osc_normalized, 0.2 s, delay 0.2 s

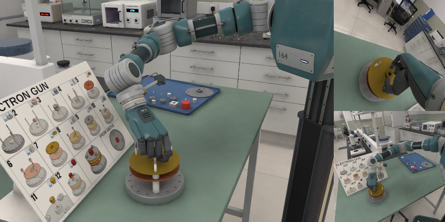R 532 7 85, 0 1 -100, -21 98 1, 20, tips 17 23 107, 17 71 108, 6 43 73, -10 40 64, -21 39 58. Base. Camera 805 635 523, -40 -82 -41, -90 44 -1

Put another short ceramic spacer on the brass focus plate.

[0.005, 0.003, 0.102, 0.000, 0.000, 0.000, 0.60, 0.000, 0.000, 0.000, 0.000, 0.000, 0.000, 0.000, 0.000, 0.006, 0.000, 0.000, 0.000, 0.000, 0.000, 0.000, 0.000, 0.000, 0.000]
